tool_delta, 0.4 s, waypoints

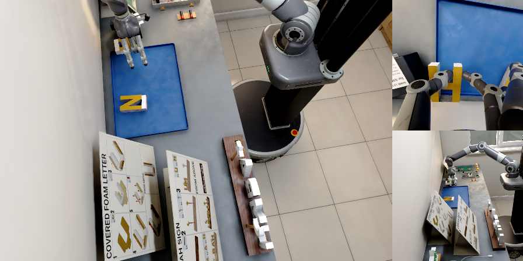R -277 1005 796, 8 100 -4, 22 -5 -97, 16, tips 0 -21 176, 30 114 166, 0 18 178, -30 113 166. Base. Camera 1125, 0 94 35, 100 0 0

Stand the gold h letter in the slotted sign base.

R503503492502501499484t500505498i500494504m500492498r500494505 B500500500
